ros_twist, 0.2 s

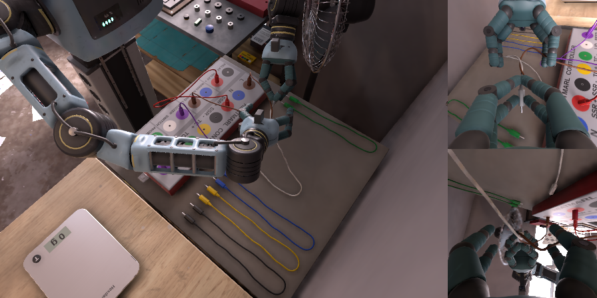R 531 62 136, -28 82 -50, -91 -40 -15, 85, tips 19 -51 131, 19 50 131, -19 50 131, -19 -50 131. L 505 123 140, 38 -65 -66, -91 -38 -15, 0, tips 19 3 131, 19 -8 132, -19 -12 130, -19 9 130. Base. Camera 745 -327 751, -34 35 -87, 77 64 -4

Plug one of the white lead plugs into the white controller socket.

right_twist: {linear: {x: -0.002, y: 0.004, z: -0.002}, angular: {x: 0.00, y: 0.00, z: 0.00}}
right_gripper: {position: 0.085}
right_thumb: {thumb_x: 0.000, thumb_y: 0.000, thumb_z: 0.000}
right_index: {index_x: 0.000, index_y: 0.000, index_z: 0.000}
right_middle: {middle_x: 0.000, middle_y: 0.000, middle_z: 0.000}
right_ring: {ring_x: 0.000, ring_y: 0.000, ring_z: 0.000}
left_twist: {linear: {x: 0.000, y: -0.001, z: 0.002}, angular: {x: -0.01, y: 0.01, z: -0.02}}
left_gripper: {position: 0.000}
left_thumb: {thumb_x: 0.000, thumb_y: 0.000, thumb_z: 0.000}
left_index: {index_x: 0.000, index_y: 0.000, index_z: 0.000}
left_middle: {middle_x: 0.000, middle_y: 0.000, middle_z: 0.000}
left_ring: {ring_x: 0.000, ring_y: 0.000, ring_z: 0.000}
cmd_vel: {linear: {x: 0.000, y: 0.000}, angular: {z: 0.00}}
